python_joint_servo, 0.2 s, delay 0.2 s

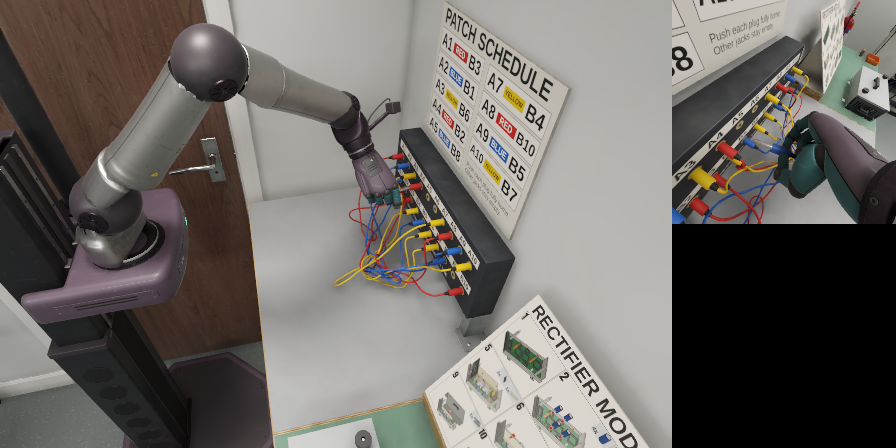R joints 15 44 43 94 106 -62 -31, 623 55 215, 33 20 -92, 17 -97 -15, 1, tips 17 35 106, 19 57 107, 7 45 63, -10 43 56, -22 42 51. Torso joints 804. Base. Camera 346 -642 836, 15 71 -69, 98 -22 -1
arm.servo_j([0.263, 0.768, 0.750, 1.632, 1.847, -1.089, -0.542])
arm.gripper.move(0.001)
arm.move_thumb(0.017, 0.035, 0.106)
arm.move_index(0.019, 0.057, 0.107)
arm.move_middle(0.007, 0.045, 0.063)
arm.move_ring(-0.010, 0.043, 0.056)
arm.move_little(-0.022, 0.042, 0.051)
torso.move(0.804)
base.move(0.000, 0.000, 0.000)

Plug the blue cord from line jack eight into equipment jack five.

arm.servo_j([0.189, 0.874, 0.701, 1.483, 1.877, -1.186, -0.456])
arm.gripper.move(0.000)
arm.move_thumb(0.020, 0.052, 0.097)
arm.move_index(0.022, 0.041, 0.098)
arm.move_middle(0.007, 0.044, 0.063)
arm.move_little(-0.021, 0.042, 0.051)
